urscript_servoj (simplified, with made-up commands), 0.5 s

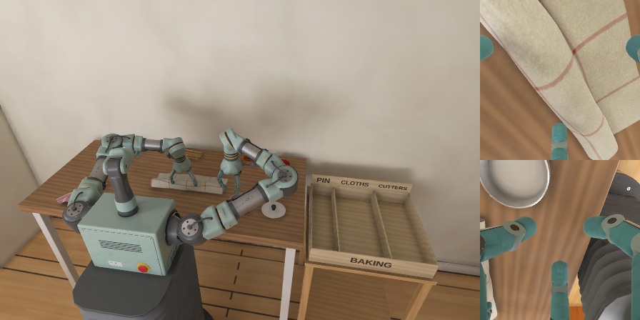R joints 125 60 -96 120 -108 128 38, 365 -291 1041, -1 0 -100, -94 35 1, 49, tips 0 -32 146, 28 16 147, -28 16 146. L joints 106 11 -103 90 -117 92 51, 555 0 916, 26 0 -97, 97 0 26, 124, tips 0 70 146, 61 -36 147, -60 -35 147. Torso joints 267. Base. Camera -666 -520 1880, 82 15 -55, 17 -99 -2
right: servoj([2.1760, 1.0430, -1.6705, 2.1005, -1.8776, 2.2271, 0.6624])
right: rq_move(167)
right: set_thumb([0.000, -0.032, 0.146])
right: set_index([0.028, 0.016, 0.147])
right: set_middle([-0.028, 0.016, 0.146])
left: servoj([1.8492, 0.1987, -1.8014, 1.5676, -2.0336, 1.6029, 0.8882])
left: rq_move(32)
left: set_thumb([0.000, 0.070, 0.146])
left: set_index([0.061, -0.036, 0.147])
left: set_middle([-0.060, -0.035, 0.147])
set_torso([0.267])
set_base([0.000, 0.000, 0.0000])

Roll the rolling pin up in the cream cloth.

left: servoj([1.8312, 0.1857, -1.8091, 1.5077, -2.0311, 1.5884, 0.8501])
left: set_middle([-0.061, -0.035, 0.147])
set_base([0.000, 0.000, 0.0004])
